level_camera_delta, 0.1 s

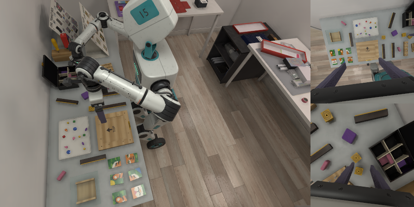R -428 1033 845, -1 100 0, -90 -1 44, 63. L -176 695 385, 0 100 0, -28 0 96, 128. Base. Camera 1121, 9 85 52, 99 -10 0

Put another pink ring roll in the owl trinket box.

R553502492500461498500 L500500500
